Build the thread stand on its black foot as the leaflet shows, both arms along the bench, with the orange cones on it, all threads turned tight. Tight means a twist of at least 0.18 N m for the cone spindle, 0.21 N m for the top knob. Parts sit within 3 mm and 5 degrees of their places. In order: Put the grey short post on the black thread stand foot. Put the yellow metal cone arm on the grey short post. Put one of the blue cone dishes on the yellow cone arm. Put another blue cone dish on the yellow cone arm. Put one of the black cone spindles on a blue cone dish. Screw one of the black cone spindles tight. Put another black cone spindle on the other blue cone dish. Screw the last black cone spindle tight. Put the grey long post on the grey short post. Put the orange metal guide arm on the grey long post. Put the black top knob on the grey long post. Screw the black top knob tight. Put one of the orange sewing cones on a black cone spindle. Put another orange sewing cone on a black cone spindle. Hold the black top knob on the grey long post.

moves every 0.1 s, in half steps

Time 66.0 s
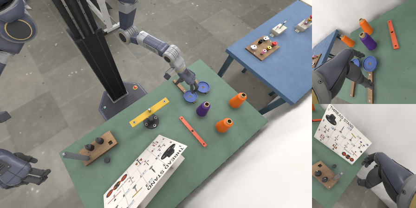C566 R404633254500600500579500439048t515515624i524578625m507578625r490540566l478539560e338617321 L544695366500600500411500545096t515511623i524400626m506395625r490460566l479461559e461653428

L548544517500490500500
L544544492
L537538475501498497500
L528530471
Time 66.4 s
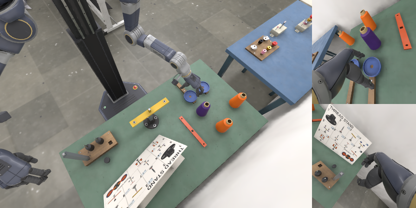C566 R404633254500600500579500439048t515515624i524578625m507578625r490540566l478539560e338617321 L553705363500600500409500542096t515511623i524400626m506395625r490460566l479461559e469653427

L514516483
L503504496
hold
hold
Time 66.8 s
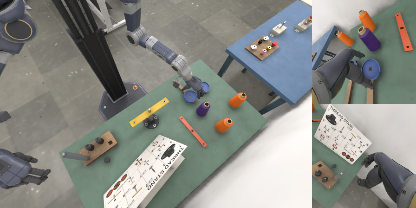C566 R404633254500600500579500439048t515515624i524578625m507578625r490540566l478539560e337617321 L554706362500600500409500542096t515511623i524400626m506395625r490460566l479461559e472654426

L501504502
L501510502
L500518500
L498524501498500501500
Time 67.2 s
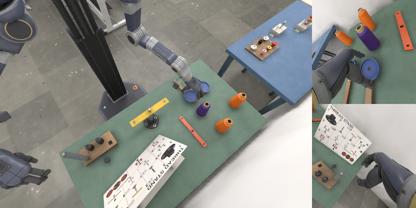C566 R404633254500600500579500439048t515515624i524578625m507578625r490540566l478539560e338617321 L554709361500600500409500542096t515511623i524400626m506395625r490460566l479461559e472654426

L499526503
L499526503t500493501i500500499m500504500
L500520500t500486501i500508499m500512500
L500512500500500500500t500487500m500512500
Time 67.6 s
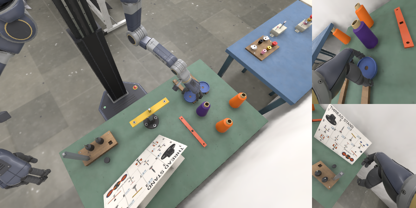C566 R404633254500600500579500439048t515515624i524578625m507578625r490540566l478539560e338617321 L554714361500600500409500542081t515501625i523406627m506403625r490460566l479461559e473654426

Lt500497500m500510500
Lt500503500i500493500m501500500
Lt501483501i500505501m500506500r500500499l500500499
Lt501465498i499515501m500513499r500500497l500500497
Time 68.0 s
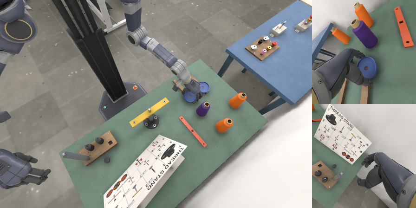C566 R404633254500600500579500439048t515515624i524578625m507578625r490540566l478539560e338617321 L554715361500600500409500542077t515498625i523405626m506406625r490460565l479461559e473654426

Lt502456494i499524500m499522497
Li499520500m500523497r500500497l501500497
Lr500500497l501499498
Lm500523497l501499498
Lr500500497l500500498
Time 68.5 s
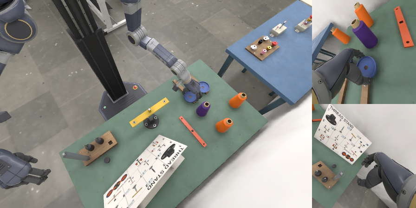C566 R404633254500600500579500439048t515515624i524578625m507578625r490540566l478539560e338617321 L554715361500600500409500542075t515497625i524406626m506406625r490460560l479460554e473654426

hold
L501498502r500499497l500500498
L501484502
L499466503
L496454502r499499499l500499499
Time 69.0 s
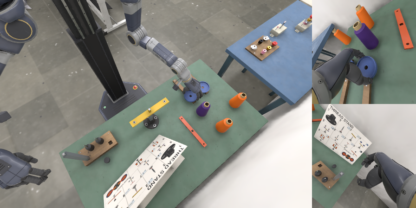C566 R404633254500600500579500439048t515515624i524578625m507578625r490540566l478539560e338617321 L554711361500600500409500542075t515496625i524406626m506406625r491459558l479460553e472654426

L495446498
L493432495
L489416492i498520500r500499499l500499499
L486404492
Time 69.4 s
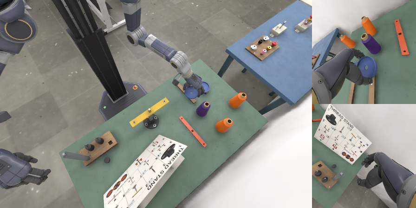C566 R404633254500600500579500439048t515515624i524578625m507578625r490540566l478539560e338617321 L552696360500600500409500542075t515496625i524406626m506406625r490458557l478459552e472654426

L484396493
L484392491
L483394489e554496491
L478402485
